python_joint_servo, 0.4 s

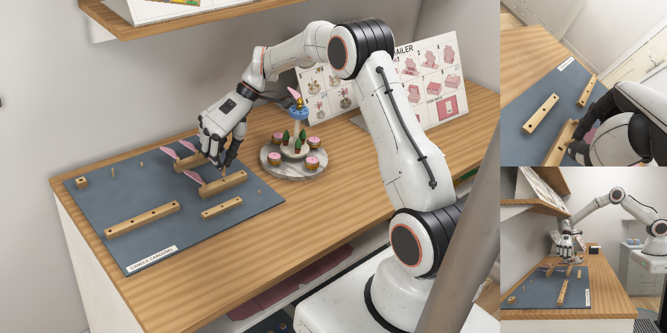R joints 12 46 77 18 83 -150, 687 9 95, 8 4 -100, -6 100 4, 0, tips 30 55 176, 30 80 176, 9 62 106, -14 57 93, -31 55 85. Torso joints 585. Base. Camera -215 617 898, 63 -49 -60, -59 -80 4
arm.servo_j([0.207, 0.800, 1.344, 0.308, 1.456, -2.617])
arm.gripper.move(0.000)
arm.move_thumb(0.030, 0.055, 0.176)
arm.move_index(0.030, 0.080, 0.176)
arm.move_middle(0.009, 0.062, 0.106)
arm.move_ring(-0.014, 0.057, 0.093)
arm.move_little(-0.031, 0.055, 0.085)
torso.move(0.585)
base.move(0.000, 0.000, 0.000)

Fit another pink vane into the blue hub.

arm.servo_j([0.239, 0.610, 1.520, 0.435, 1.294, -2.394])
arm.move_thumb(0.030, 0.059, 0.175)
arm.move_index(0.030, 0.076, 0.174)
arm.move_little(-0.030, 0.055, 0.085)
